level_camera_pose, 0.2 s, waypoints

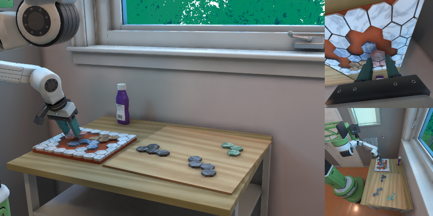R -333 441 1306, 19 89 42, -91 0 42, 37. Base. Camera 496, -1 27 96, 100 2 0
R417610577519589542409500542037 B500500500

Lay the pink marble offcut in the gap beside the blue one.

R412612575520589542410500543025
